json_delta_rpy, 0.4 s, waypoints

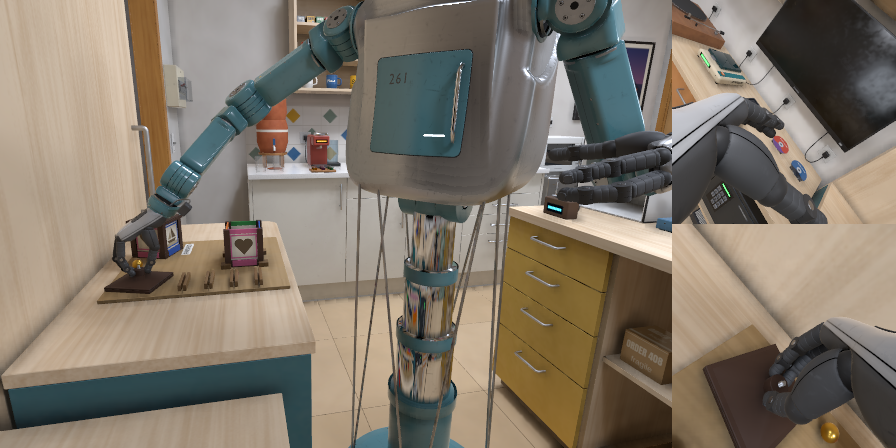R 459 -487 45, 0 0 -100, 89 -47 0, 15, tips 15 31 123, 24 61 125, 6 62 125. L 327 307 326, 29 -95 -15, -94 -31 16, 96, tips 15 12 123, 21 -106 124, 4 -106 125. Base. Camera 834 395 375, -75 -62 -25, -64 77 1

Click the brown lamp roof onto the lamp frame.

{"right": {"position": {"x": -0.5, "y": -0.5, "z": 54.6}, "rotation": {"roll": 0.0, "pitch": 0.1, "yaw": 0.0}, "grip": 0.00, "thumb": {"thumb_x": 2.0, "thumb_y": 23.3, "thumb_z": -8.9}, "index": {"index_x": -2.8, "index_y": -11.8, "index_z": -3.9}, "middle": {"middle_x": -0.7, "middle_y": -12.6, "middle_z": -5.8}}, "left": {"position": {"x": 0.1, "y": -0.1, "z": 0.0}}}
